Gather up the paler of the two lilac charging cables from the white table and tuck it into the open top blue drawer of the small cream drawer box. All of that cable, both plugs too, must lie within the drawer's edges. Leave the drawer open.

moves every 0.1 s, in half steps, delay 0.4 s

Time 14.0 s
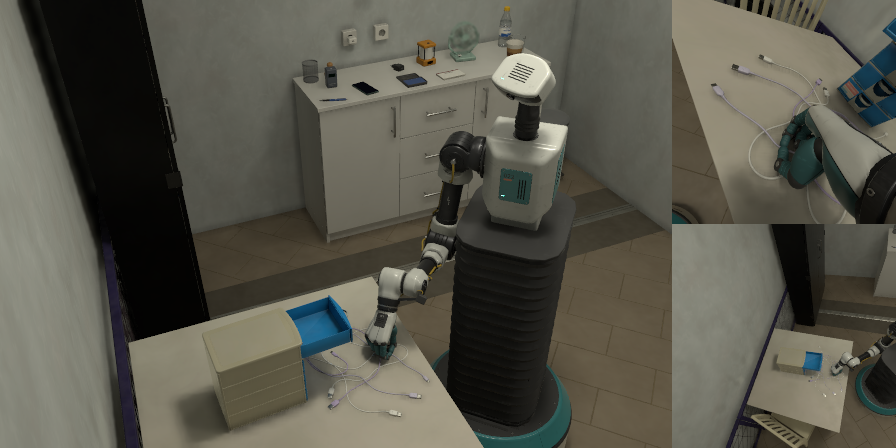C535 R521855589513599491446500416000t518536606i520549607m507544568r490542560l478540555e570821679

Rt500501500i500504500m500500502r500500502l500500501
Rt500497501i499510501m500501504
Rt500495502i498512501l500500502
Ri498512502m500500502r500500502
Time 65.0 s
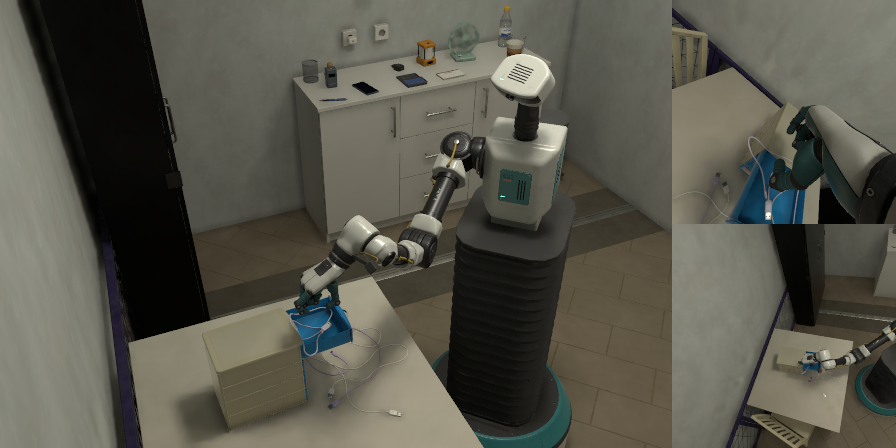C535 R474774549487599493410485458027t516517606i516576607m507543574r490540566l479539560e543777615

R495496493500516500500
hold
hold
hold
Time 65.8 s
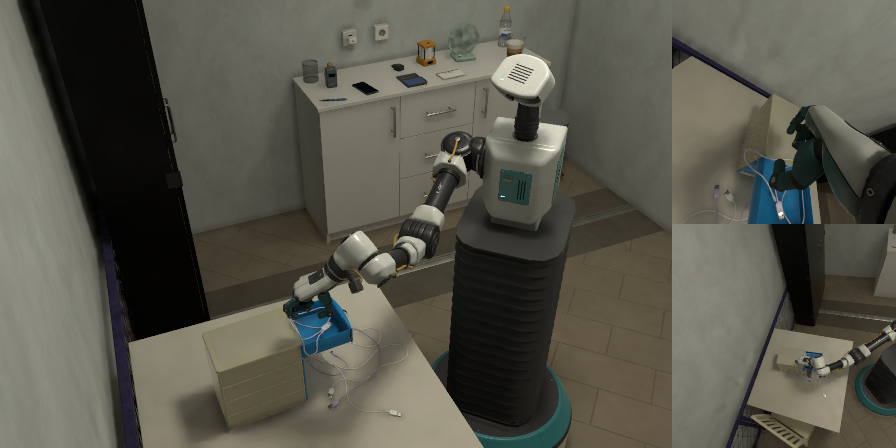C535 R469775545486599498402486485027t516517606i516576607m507543574r490540566l479539560e543764609

R498570493500498497500
R500560494
R501548498
R502546501
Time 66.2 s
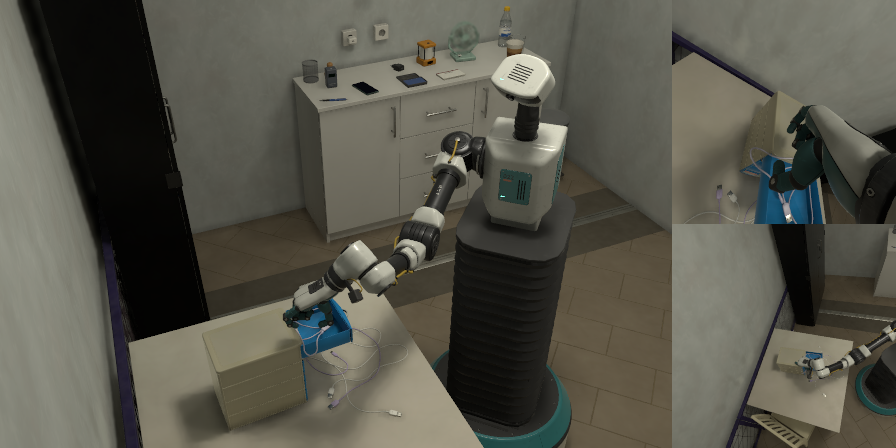C535 R469783544487599498402487484030t516516607i516578607m507543574r490540566l479539560e544766610

R502540501
R502536501
R502520501
hold
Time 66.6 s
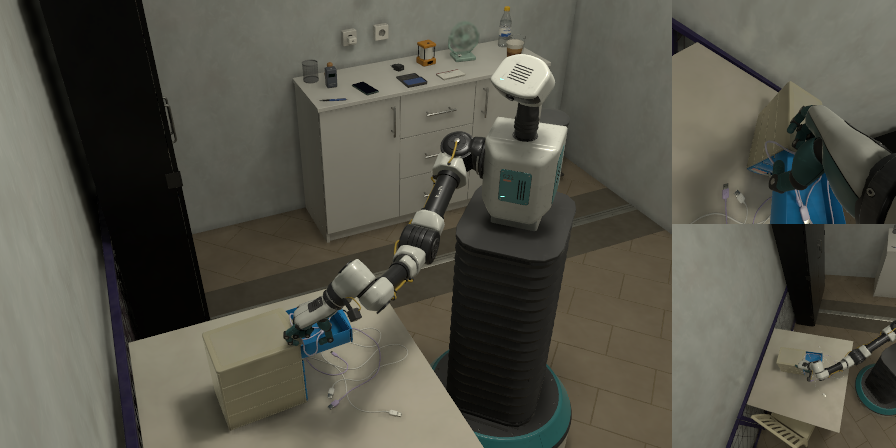C535 R468795543488599498402488484030t516516607i516578607m507543574r490540566l479539560e544770611

hold
hold
R504500501t500504499i500495500
R504504501
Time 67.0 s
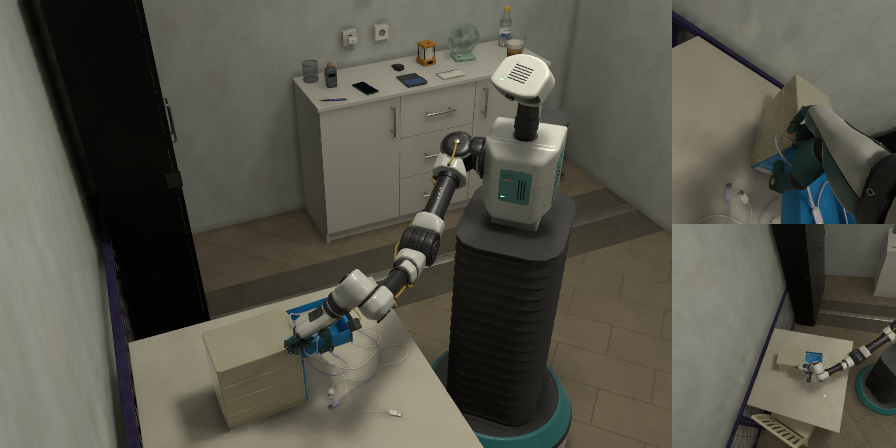C535 R468802543488599498402488484030t516516607i516578607m507543574r490540566l479539560e544773612

R504504501i500495500
Rt500505500i500495500
Ri500495500
R503496503i501495500
Ri501495500
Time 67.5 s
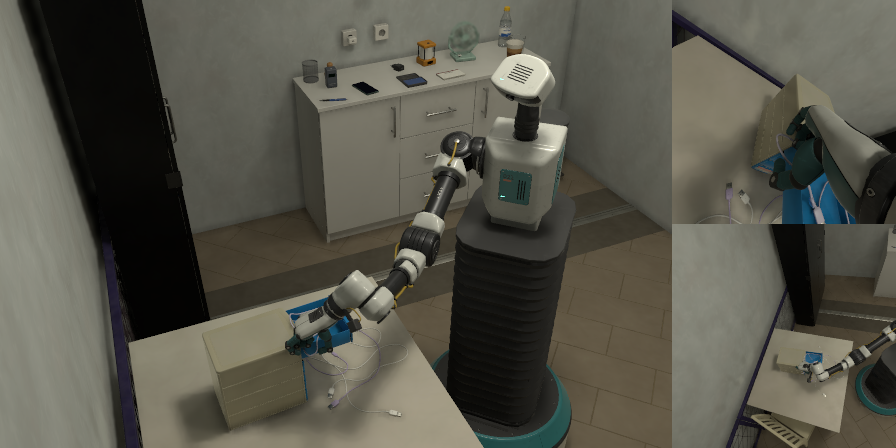C535 R468803543488599498402488484025t516519607i516574608m507543574r490540566l479539560e544773612

Rt501503500i501495500
Rt501503500i501495500
Rt501504499i500495500
Rt500504499i500495500
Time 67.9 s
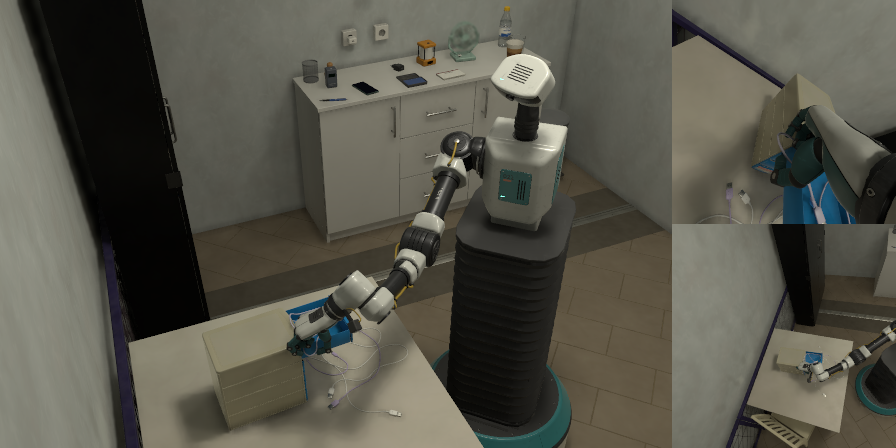C535 R468803543488599498402488484018t516523607i517568608m507543574r490540566l479539560e544773612

Rt500504500i500495500
Rt500503500i500495500
Rt500503500i500495500
Rt500504500i500495500
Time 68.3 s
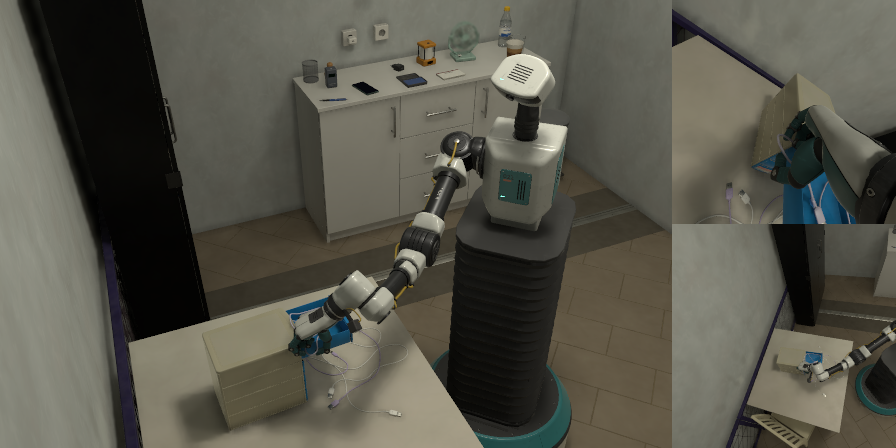C535 R468803543488599498402488484011t517527606i518562608m507543574r490540566l479539560e544773613

Rt500504500i500495500
Rt500504500i500495500
Rt500504500i501495499
Rt500504500i501495499
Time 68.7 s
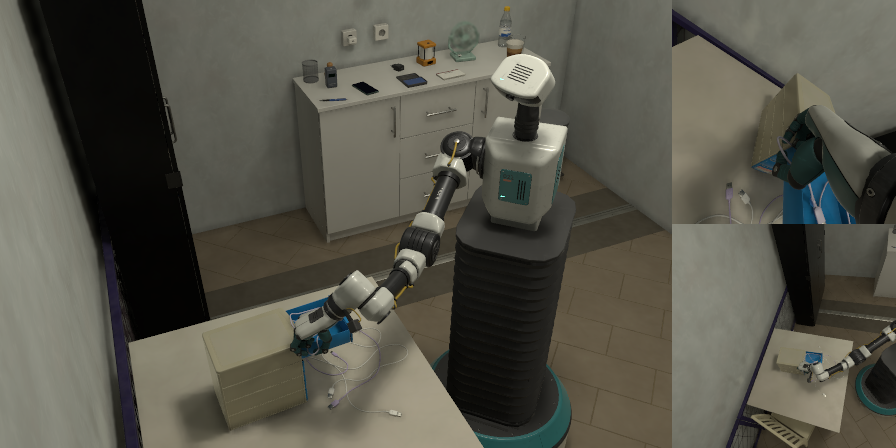C535 R468803543488599498402488484004t517531606i518556608m507543574r490540566l479539560e544773613

Rt500504500i501496499
Rt500504500
Rt500505500i500498499
Rt500505500
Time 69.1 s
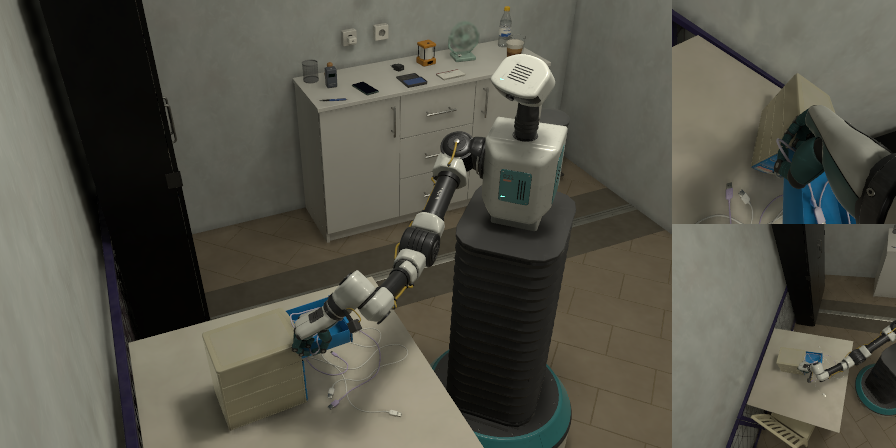C535 R468803543488599498402488484000t517536606i519551608m507543574r490540566l479539560e544773613

Rt501501499i500499499
Rt501503497i501496497r500500499l500500499
Rt501505496i501494496m500500497r500500497l500500497
Rt501507496i501493496
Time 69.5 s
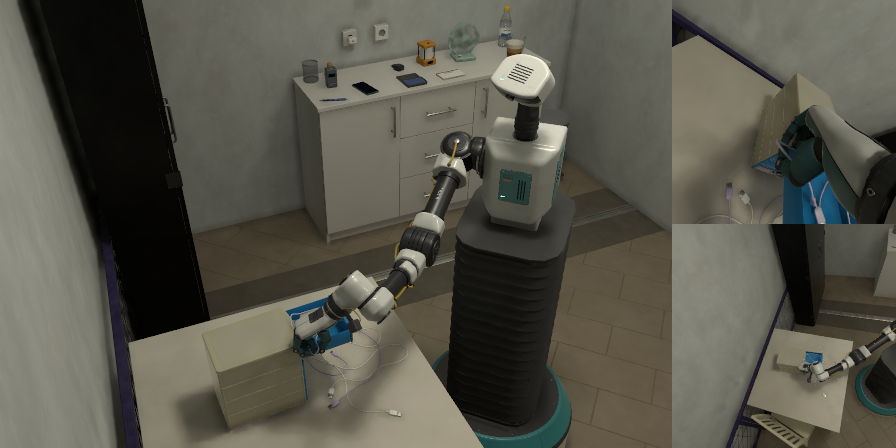C535 R468803543488599498402488484000t517539607i520549608m507543574r490540566l479539560e544773613

Rm500500497r500500497
Rm500500497r500500497l501501498
Rm500500497l501501498
Ri500494496m500500497r500500497l501501498
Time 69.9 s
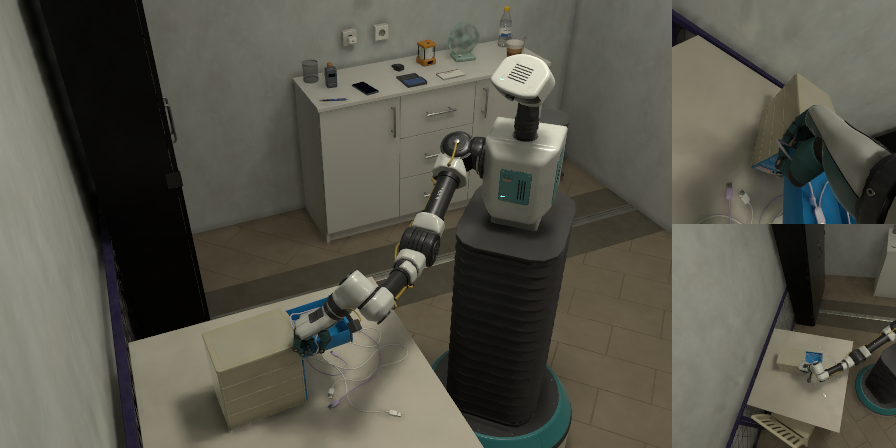C535 R468803543488599498402488484000t517539606i520549607m507543573r490540564l479539558e544773613

Rt502505497i500495496
Rt501498500i499503499m500500502r500500501l500499501
Rt501490501i498516501m499500505l499500503
Rt500487501i497520501
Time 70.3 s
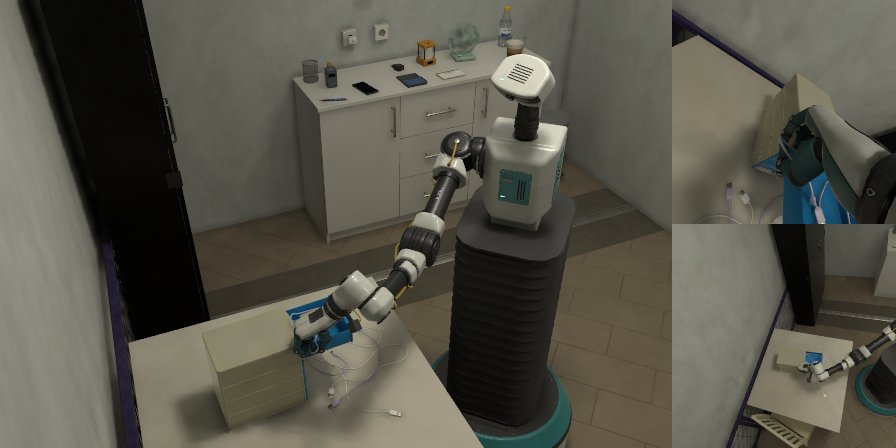C535 R468803543488599498402488484000t517539606i521548607m507543569r490540561l479540555e544773613

Rt500488502m500501503r500500502l500500503
Rt500493501m500500502r500500502
Rt500497499m500500502r500500502
Rm500500501r500500502l500499501
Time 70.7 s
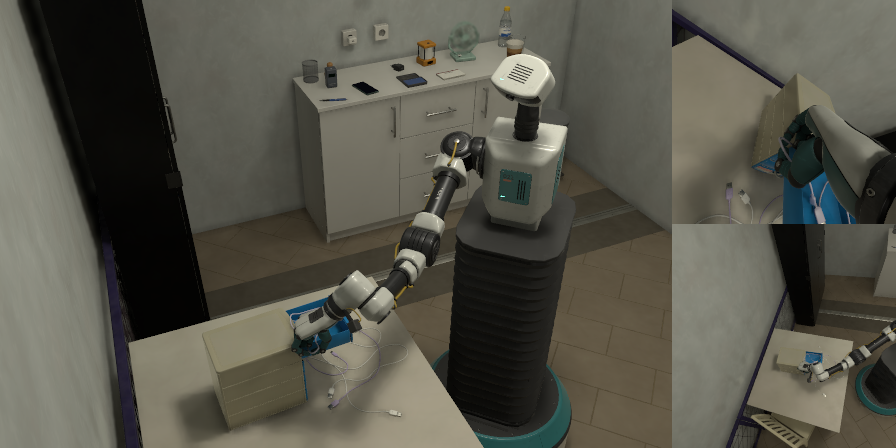C535 R468803543488599498402488484001t517534606i519557607m506543571r490540562l478540557e544773613

Rr500500502
hold
hold
Rl501500500
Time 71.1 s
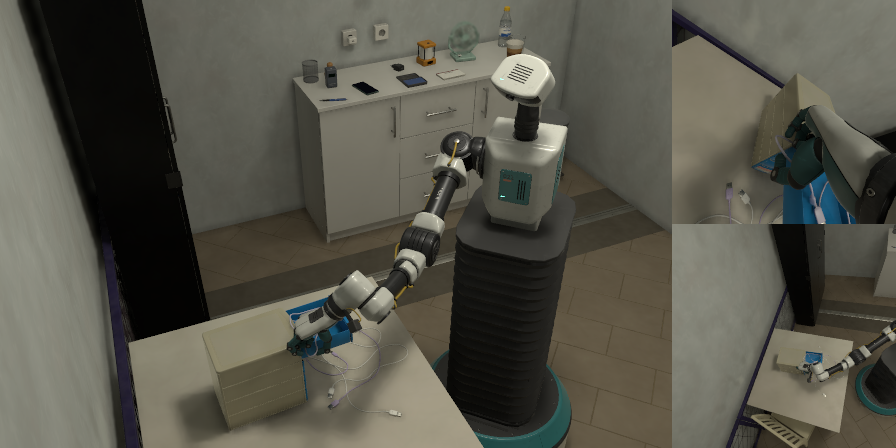C535 R468803543488599498402488484016t517525607i517569608m506543574r490540564l478540559e544773613

hold
R503492500
R504488498
R504486498
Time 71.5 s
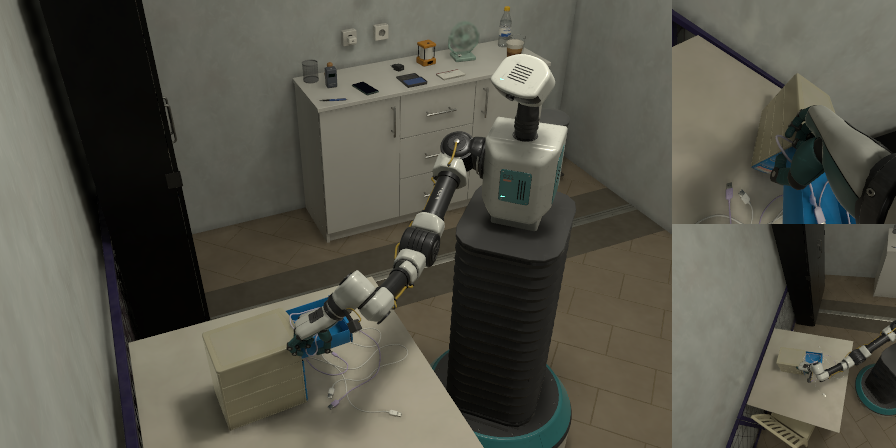C535 R468803543488599498402488484017t517525606i517569608m506543574r490540566l478539560e544773613

R504488501
hold
R504494501
hold
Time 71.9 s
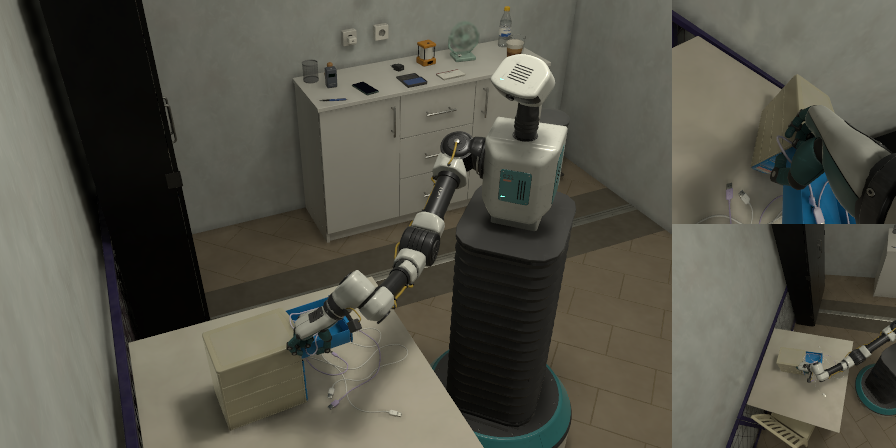C535 R468802543488599498402488484017t517525606i517569608m506543574r490540566l479539560e544773612

hold
R502496501t501504500i501495499
R502498501
Rt500504500i500495500
Rt500503500i501495500
hold
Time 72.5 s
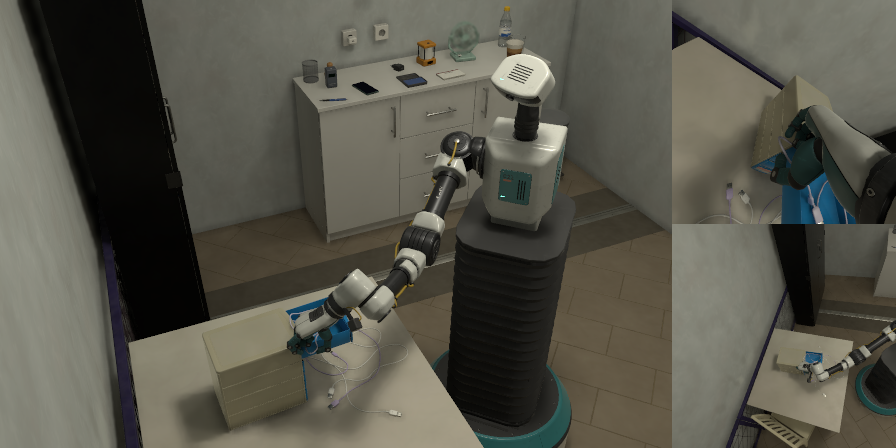C535 R468801542488599498402488484017t517525606i517569608m506543574r490540566l479539560e544772612

Rt500502500i501495500
Rt500502500i500495500
Rt500503500i500495500
Rt500503500i500495500
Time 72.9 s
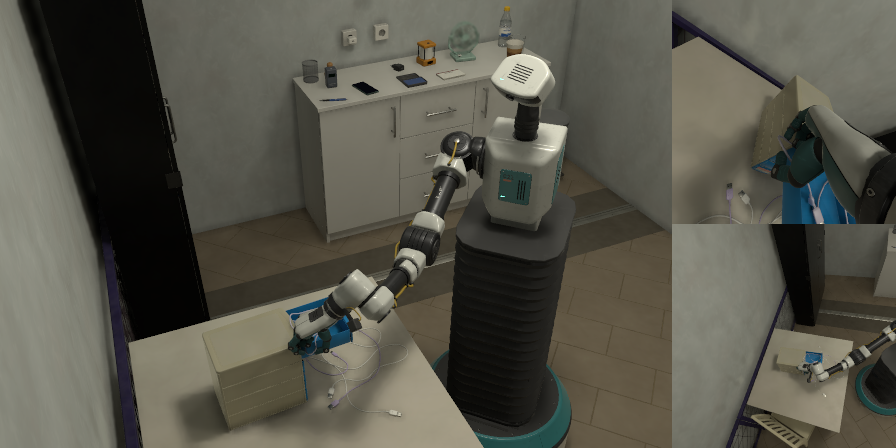C535 R468802542488599498402488484010t518529606i518564608m506543574r490540566l479539560e544772612

Rt500504500i501495500
Rt500504500i501495500
Rt500504500i501495499
Rt500503500i500495499
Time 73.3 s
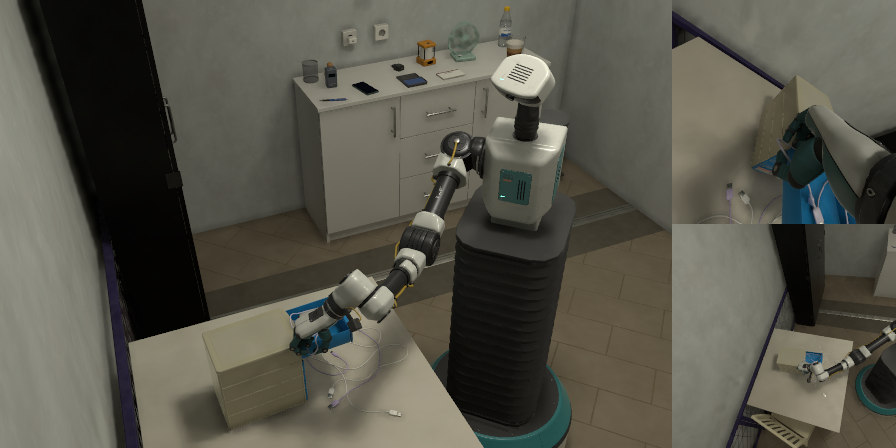C535 R468802542488599498402488484004t518532606i518558608m506543574r490540566l479539560e544772612

Rt500503500i501495499
Rt500504500
Rt500505499i501496498
Rt500502499i500498498
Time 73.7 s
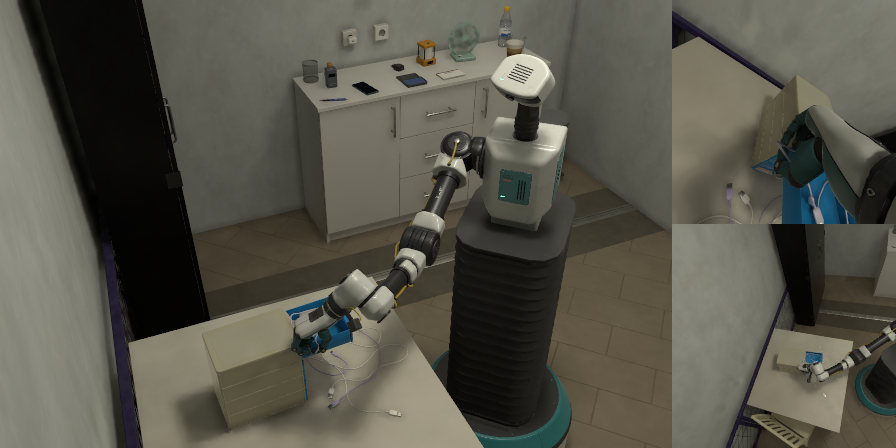C535 R468802542488599498402488484000t518536606i519552608m506543574r490540566l479539560e544772612

Rt500504497i500495496m500500498r500500499l500500499
Rt500505497i501494496m500500497r500500497l500500497
Rm500500497
Rm500500497r500500497
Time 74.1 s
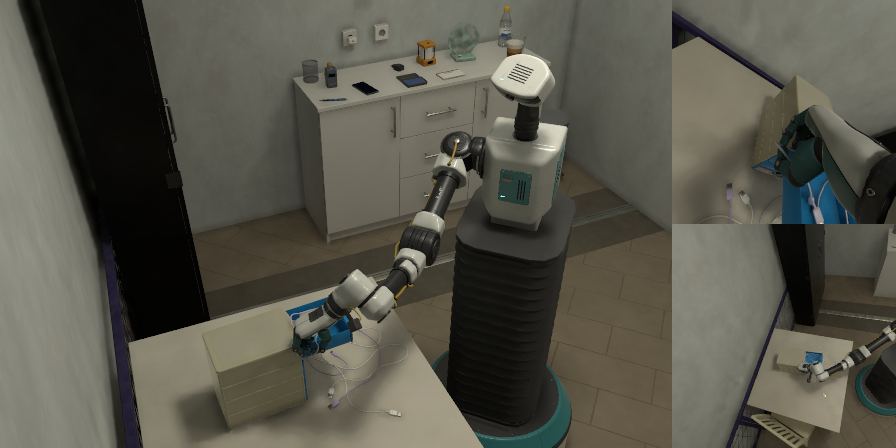C535 R468802542488599498402488484000t518537607i520551609m506543574r490540566l479539560e544772612

Rm500500497r500500497l501501498
Rm500500497l501501498
R503492503500498500500m500500497r500500497l500501498
R503482505500492500500m500500497l500500498
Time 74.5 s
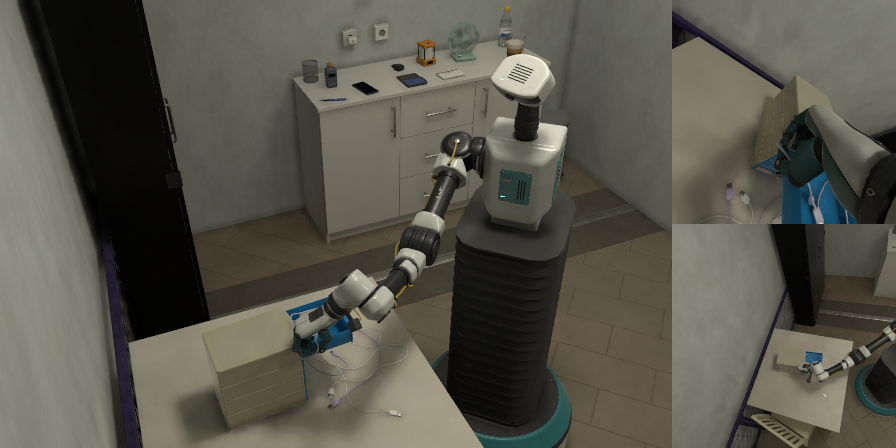C535 R468802542488599498402488484000t518538606i521550608m506544572r490540563l479539557e544772612

R504466511500484503500m500500497r499501498l500500498
R504448517500476503500m500501498l500501498
R505440522500470503500m500501498
R502444525499466502500r500501499
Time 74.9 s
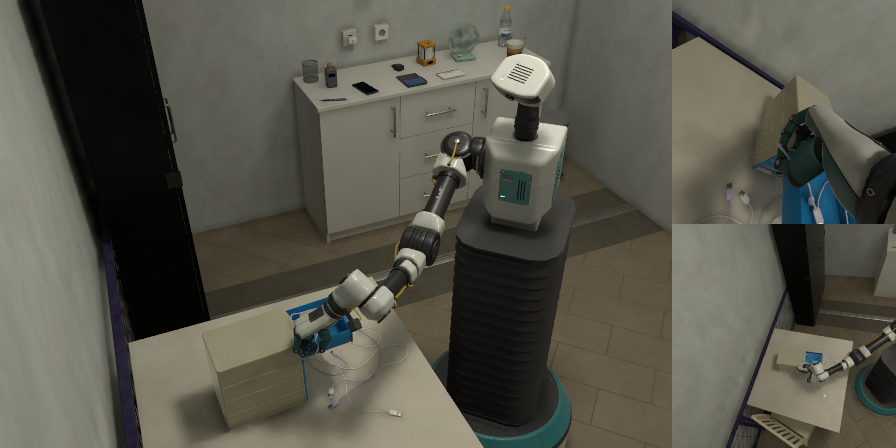C535 R468802542488599498402488484000t519538606i521550608m506544568r491540561l479540555e544772612

R504458527499464502500r500501499
R502468525499462502500r500501499
R503474524499460502500
R501476527499460502500
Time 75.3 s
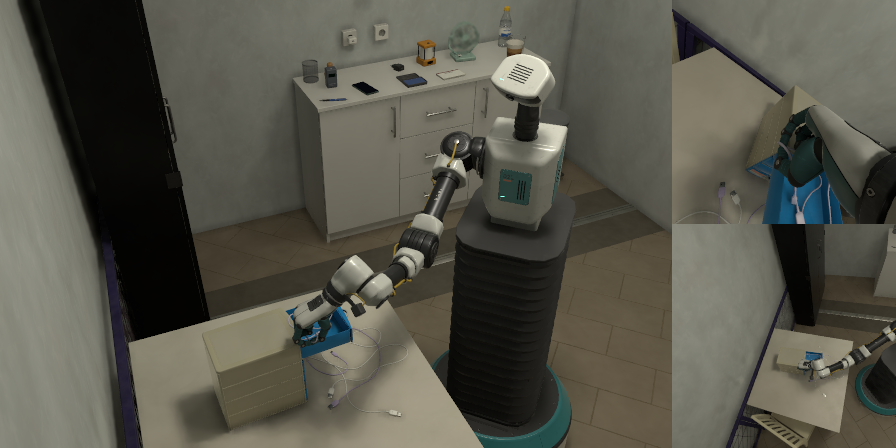C535 R468793545487599496406486469000t519538606i521550608m506544565r490541558l478541553e543776615

R502476528499462502500
R503478531499462502500
R504478529499462502500
R502478528499464502500
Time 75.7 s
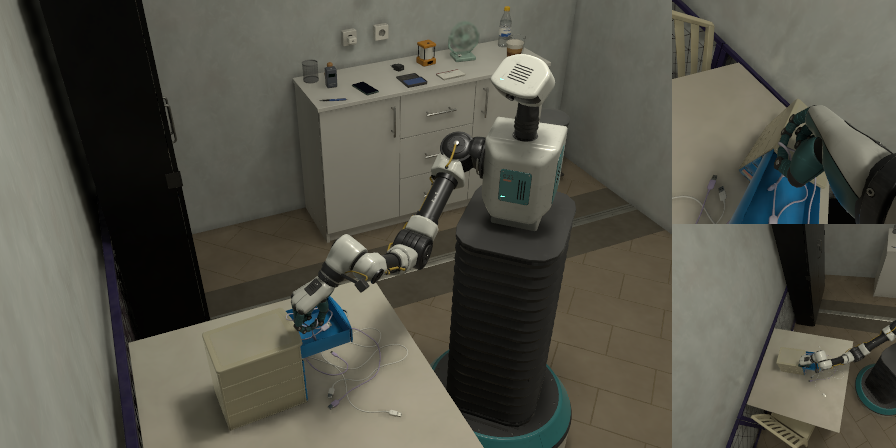C535 R468787549487599492417485447000t519538606i521550608m506545564r490542557l478541552e539781621

R503478524497468500500
R503482518498476499500
R502488513500484500500
R502492507500492500500
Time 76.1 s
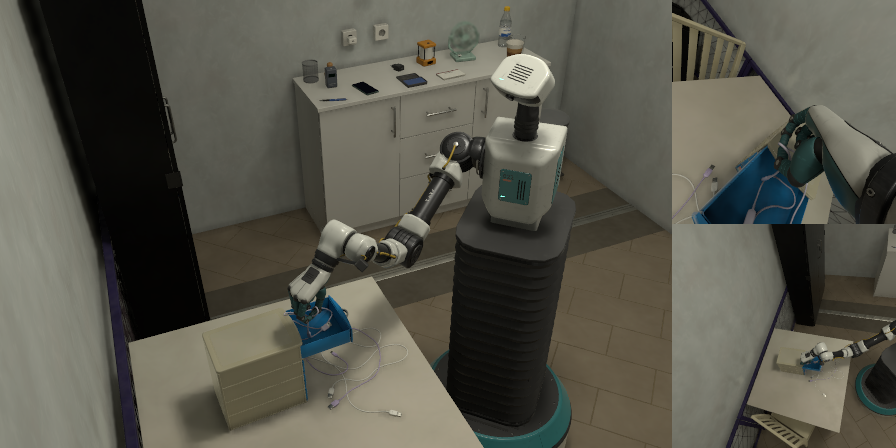C535 R468784555489599488434483427000t519538606i521550608m506545564r490542557l478541552e533784628

hold
hold
hold
hold
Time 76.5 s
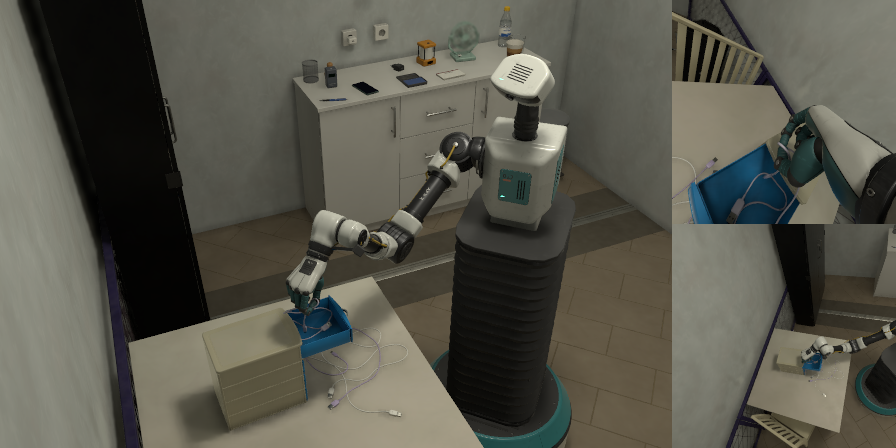C535 R468781558491599486448483417000t519538606i521550608m506545564r490542557l478541552e528784633

hold
hold
hold
hold
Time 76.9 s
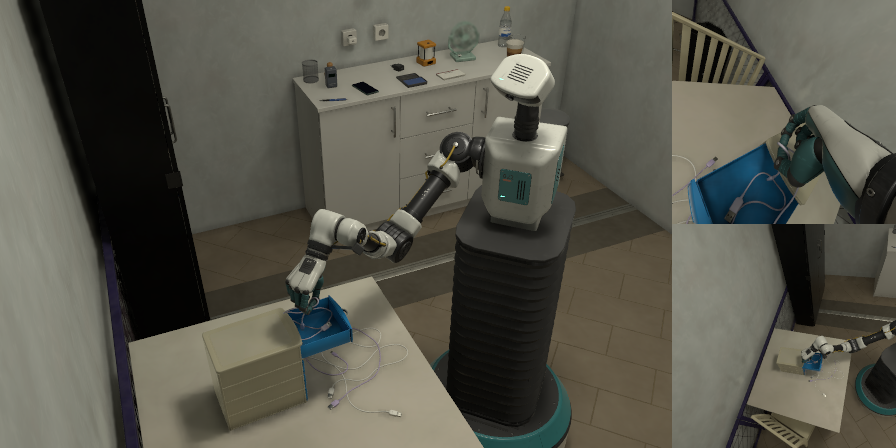C535 R468781559491599485449483416000t519538606i521550608m506545564r490542557l478541552e527784634

R503502505500494500500
R502508510500486500500
R499518517500478500500
R500526521500472500500
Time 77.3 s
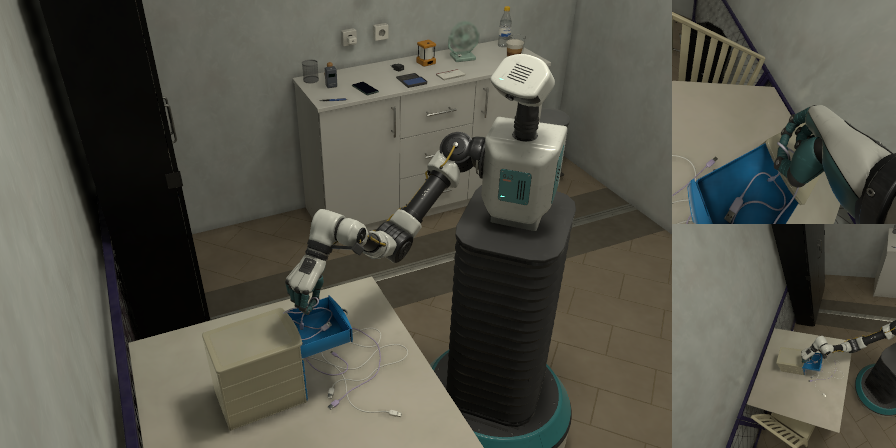C535 R468781559491599485449483416000t519538606i521550608m506545564r490542557l478541552e527784634

R509532523500468500500
R519532521500464500500
R525524514500462500500
R529518509501462498500
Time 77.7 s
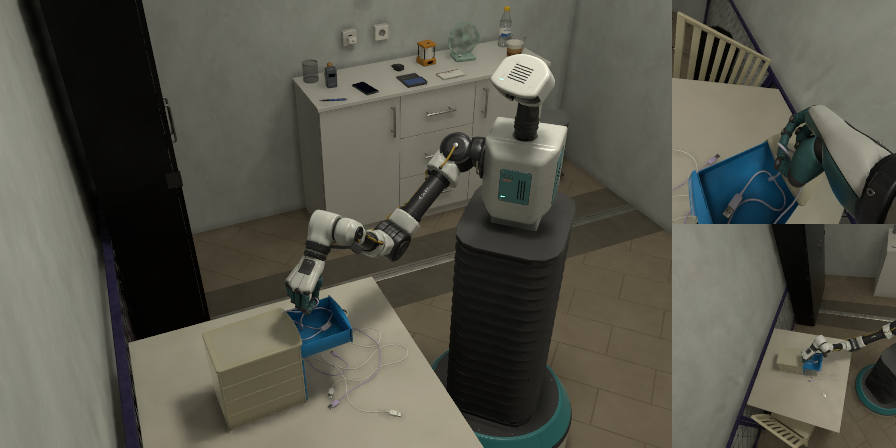C535 R468783560492599485456483412000t519538606i521550608m506545564r490542557l478541552e525785637

R537514505501464498500
R543518505503464500500
R546518505503464500500
R546516505503462500500
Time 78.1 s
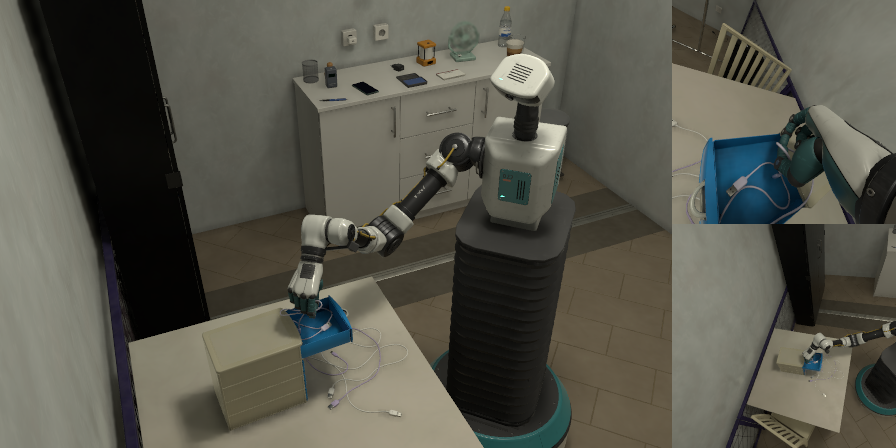C535 R471789564496599484477483404000t519538606i521550608m506545564r490542557l478541552e521787646

R543516505501464498500
R540514505500468500500
R532512506500476500500
R523506504500484500500
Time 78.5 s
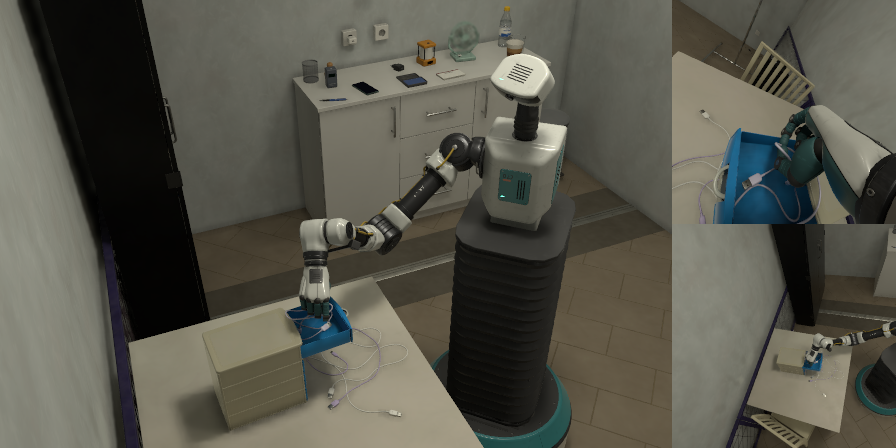C535 R478793565500599485502485401000t519538607i521550608m506545564r490542557l478541552e520788649

R513502500501492498500
R507498501501496498500
hold
hold
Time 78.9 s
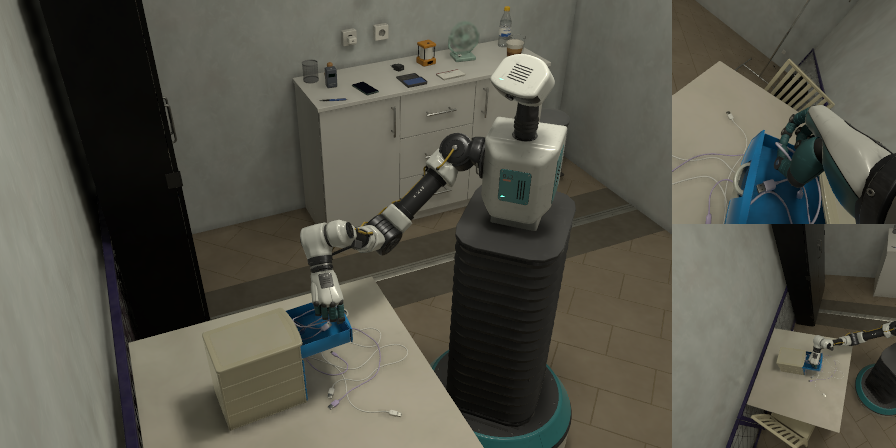C535 R486797565503599486523485404000t519538607i521550608m506545564r490542557l478541552e521789650

hold
hold
hold
hold
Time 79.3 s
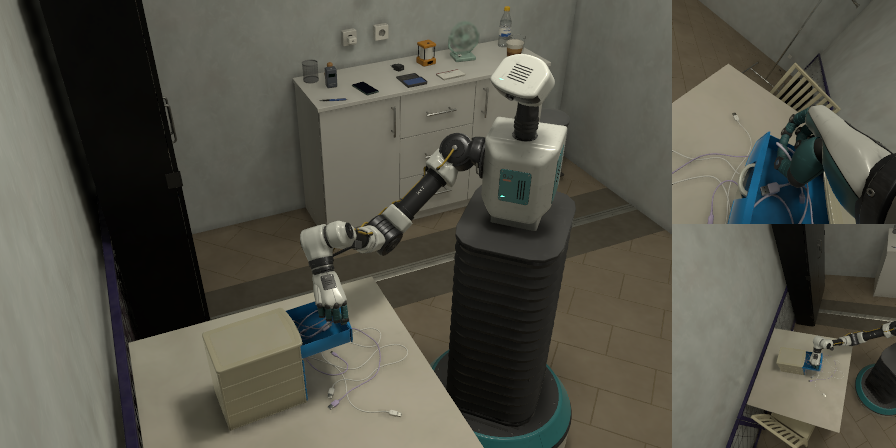C535 R487798566504599487527486405000t519538607i521550608m506545564r490542557l478541552e521789649

hold
hold
hold
hold
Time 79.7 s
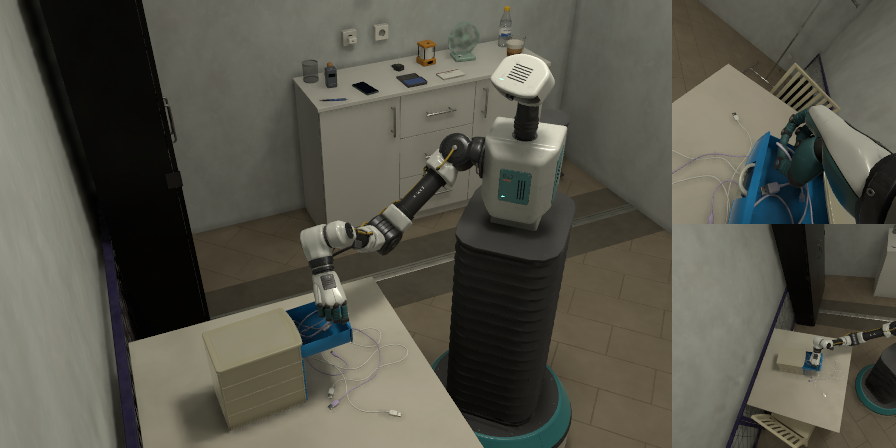C535 R487798566504599486527486405000t519538607i521550608m506545564r490542557l478541552e521789649

hold
R494504508502494501500
R487512515502490501500
R482518519502488501500
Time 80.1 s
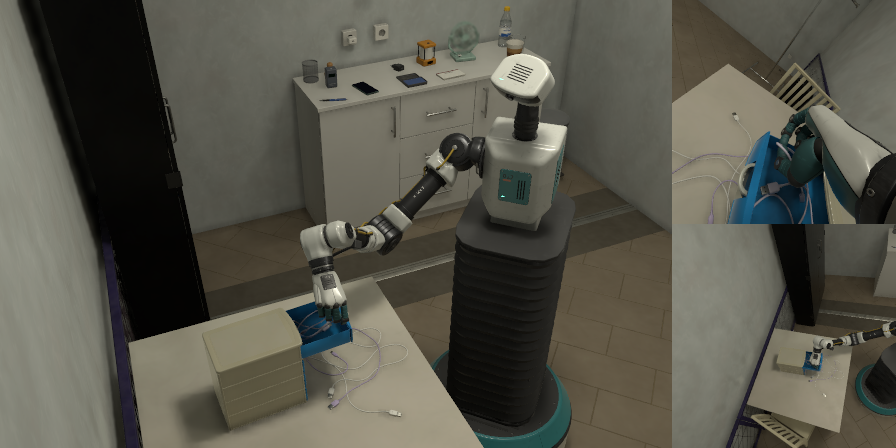C535 R487798566504599486527486405000t519538607i521550608m506545564r490542557l478541552e521789649

R486520517502488501500
R490522512503490503500
R495522509
R498524506503498500500
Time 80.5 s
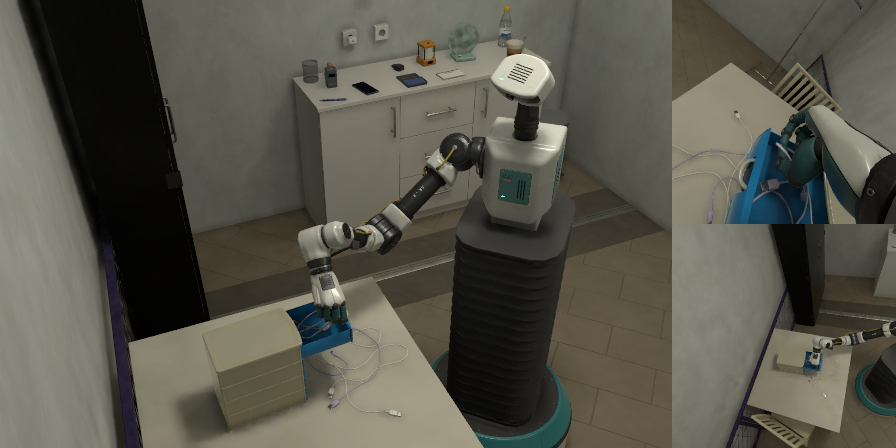C535 R486798566504599487529487405000t519538607i521550608m506545564r490542557l478541552e520788650

R498522506503498500500
R499514504
hold
hold
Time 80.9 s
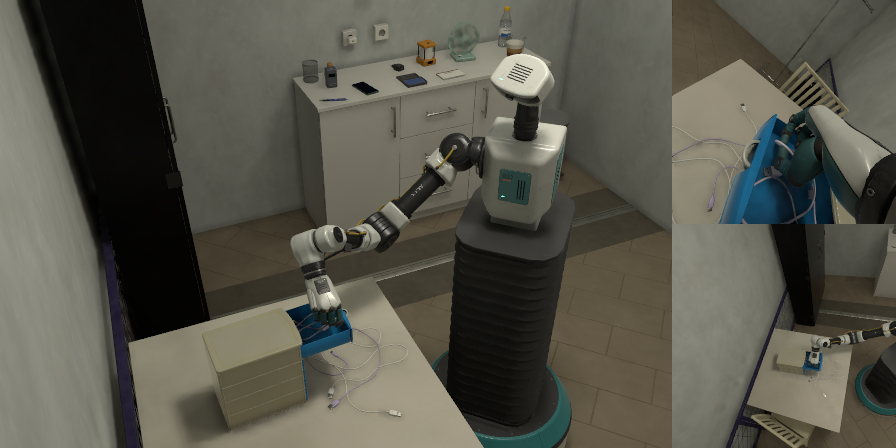C535 R483804569504599489536488407000t519538607i521550608m506545564r490542557l478541552e519788651

hold
hold
hold
hold
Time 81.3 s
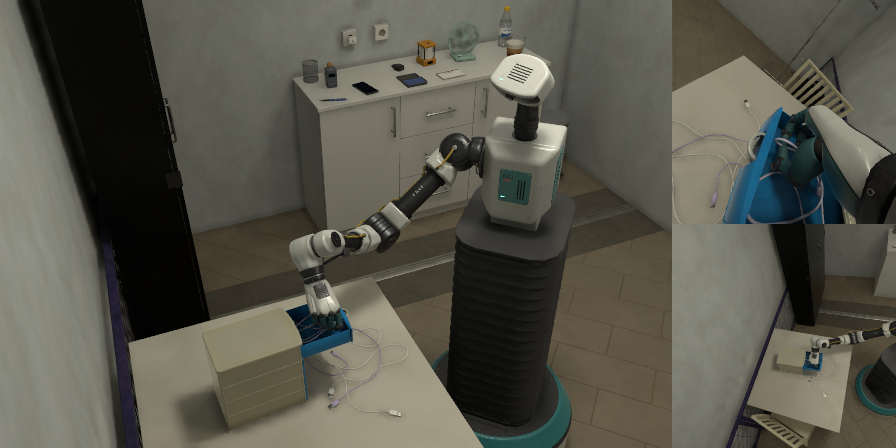C535 R482808570504599490537489408000t519538606i521550608m506545564r490542557l478541552e519788651

hold
hold
hold
hold
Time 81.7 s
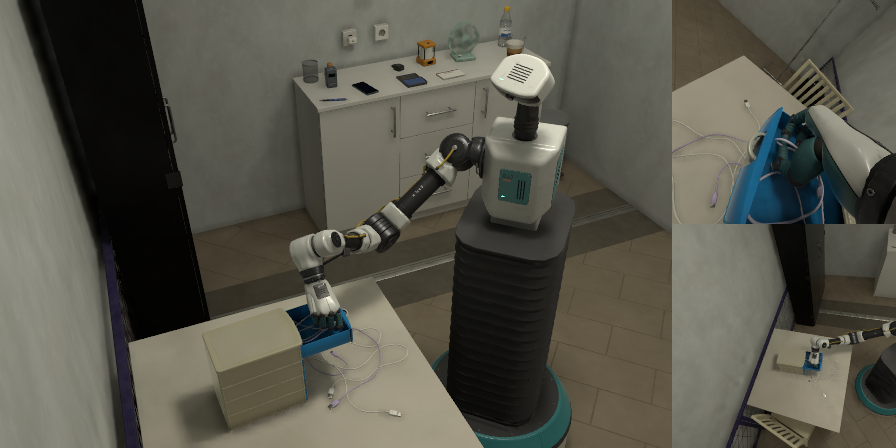C535 R482808570504599490537490408000t519538606i521550608m506545564r490542557l478541552e519788651

hold
hold
Rt498502502i499497498
Ri500501501
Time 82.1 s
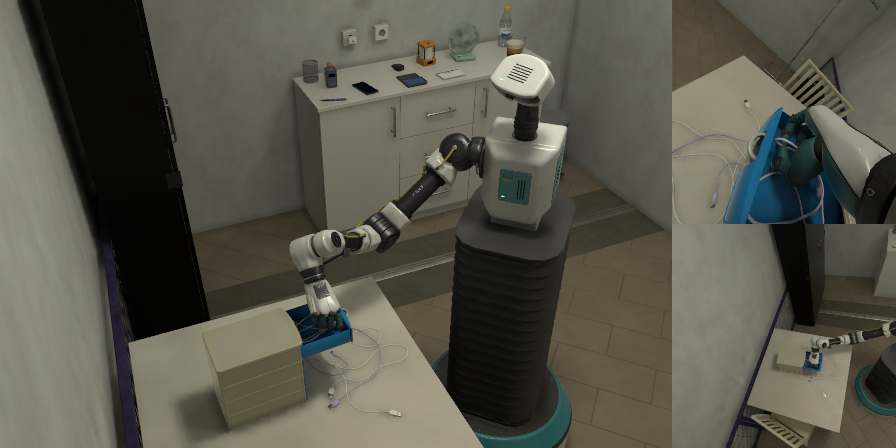C535 R482808570504599490537490408000t519538606i521550608m506545564r490542557l478541552e519788651

Rt498501502i500503502
Rt498500502i500503502
Rt498499503i500503502
Ri500503502
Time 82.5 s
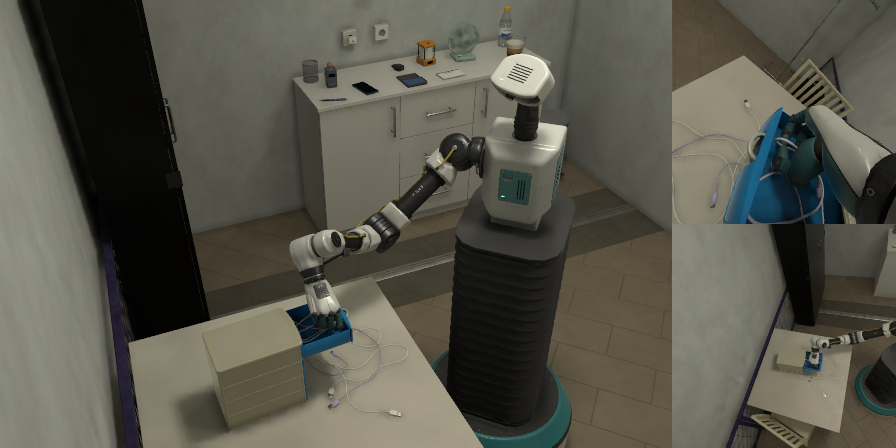C535 R482808570504599490537489408000t519538607i521550608m506545564r490542557l478541552e519788651

Rt499498503i501503502
Rt499497503i500503502
Rt499496503i500503502
Rt499496502i500503501
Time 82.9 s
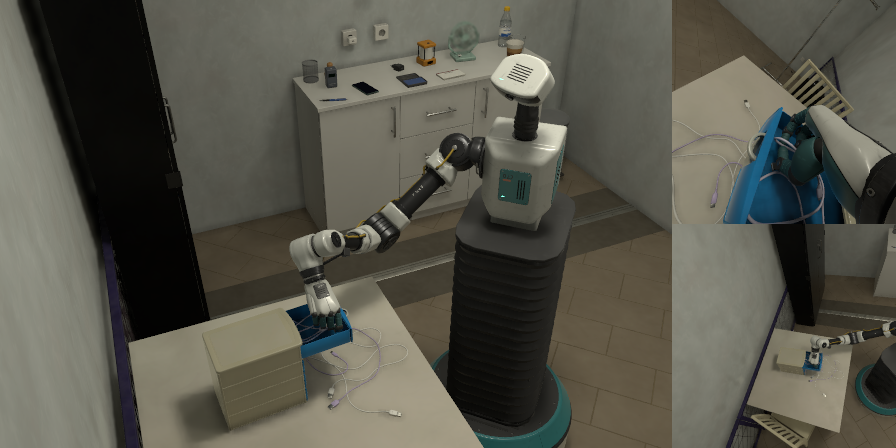C535 R482808570504599490537489408000t516538610i520555612m506545564r490542557l478541552e519788651

Rt498496502i500503501
Rt499496502i500503501
Rt499497502
Rt499497502
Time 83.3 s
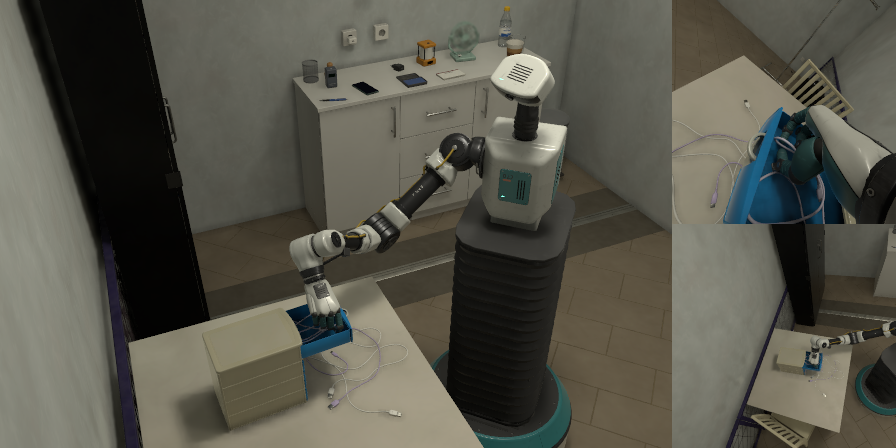C535 R482808570504599490537489408002t515534614i521558614m506545564r490542557l478541552e519788651

Rt499497502i500501501
Rt499497502
R503492500t499497502
R505482497t498497502i500501501
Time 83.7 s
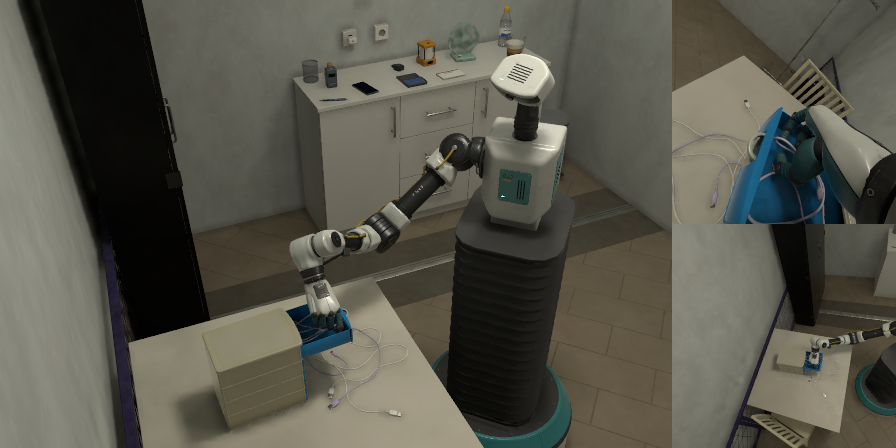C535 R482808570504599490537490408008t514530616i521562615m506545564r490542557l478541552e519788651

R505466494t497497502
R505446494t496499501
R506430500t497499501i500501501
R508420509t498499501
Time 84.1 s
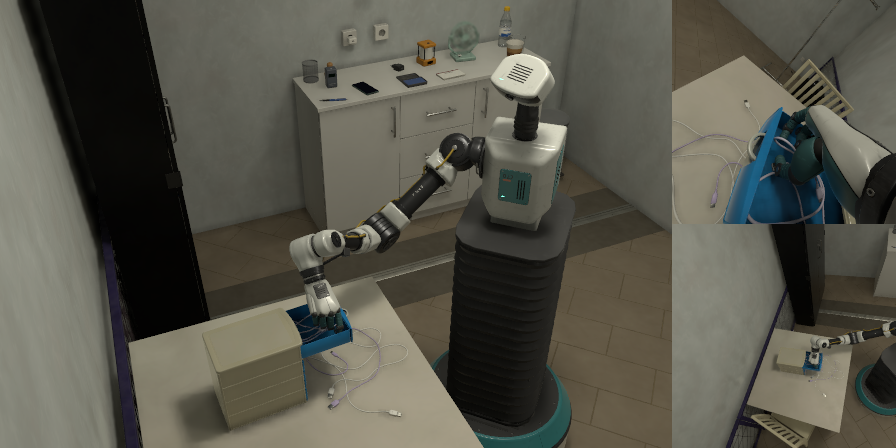C535 R482807570504599490537490408012t512527619i521563616m506545564r490542557l478541552e519788651

R510424516499504502500
R512442520499514502500t499499501i500501501
R513460519499524502500t500499501
R511476518499532502500
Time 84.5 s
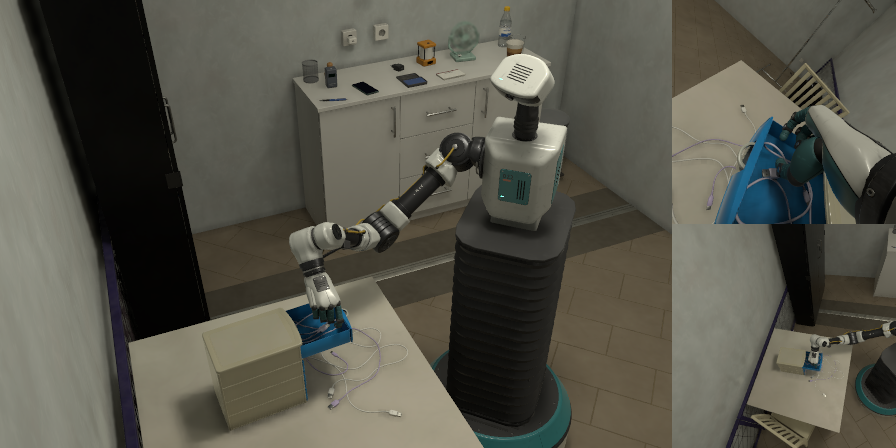C535 R483799569504599490537489408015t508524621i521564617m506545564r490542557l478541552e518785649

R511480515496538502500t500499501i500501501
R511484515496540502500t499498501
R511484518496540502500
R513482522496538502500t499498501i500501501
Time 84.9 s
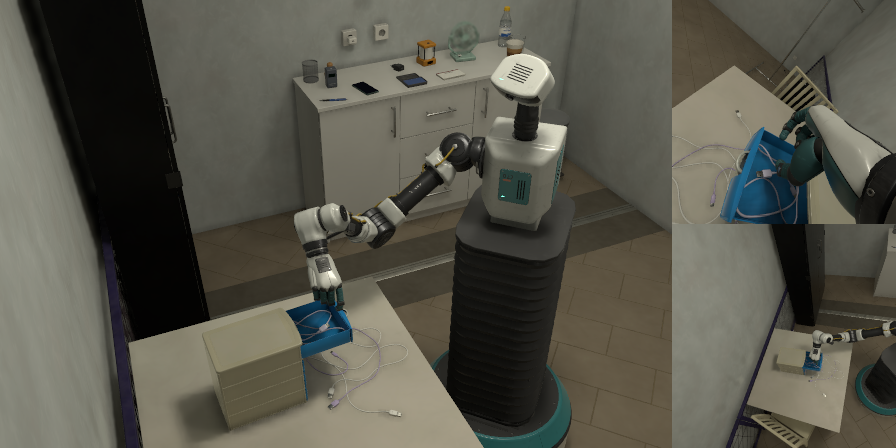C535 R484787572502599489529489405017t507523622i521565618m506545564r490542557l478541552e516784652

R516482524496538502500t499497501
R516480524495538503500t500497500
R516480524495540503500t500498500i500501501
R516480524495538503500
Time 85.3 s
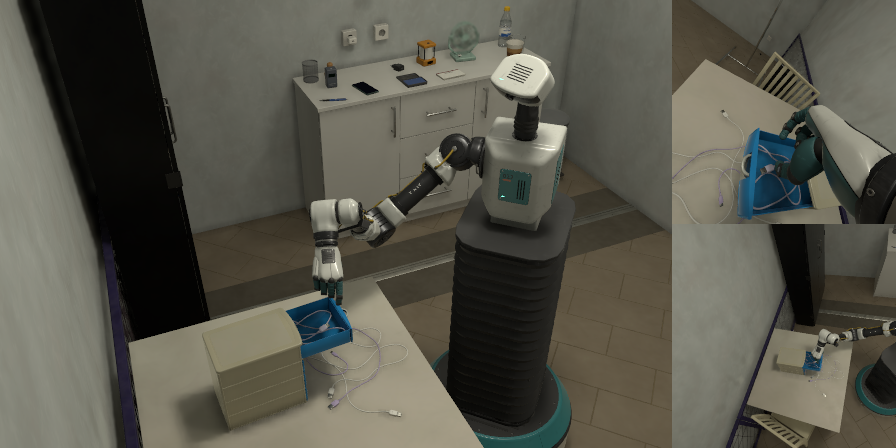C535 R486784575498599487503487401020t507521623i521566619m506545564r490542557l478541552e516788659

R516480524493538502500i500501501
R516480524493538502500i500502501
R516482524495540503500
R516482524495538503500
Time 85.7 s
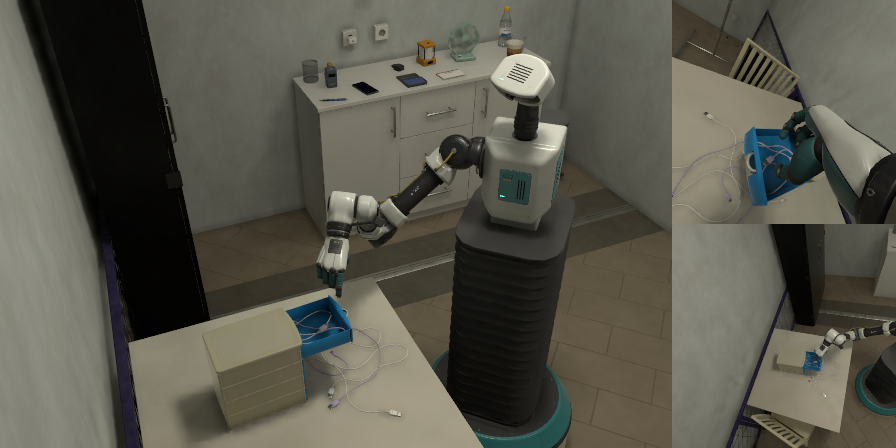C535 R487782579493599485481483403023t506518624i521567620m506545564r490542557l478541552e518793663

R516480524495538503500i500501501
R515480523492538504500
R515480523492538504500i500501501
R515482523492536504500i500502501
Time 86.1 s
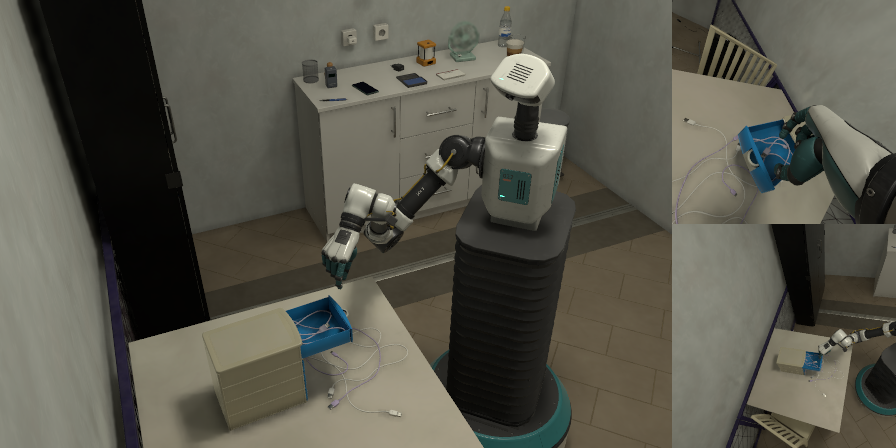C535 R490778584487598482454478414025t506517623i521569622m506545564r490542557l478541552e524798662

R514482520492534504500
R513486516495526503500i500502501
R509488511496518505500i500502501
hold
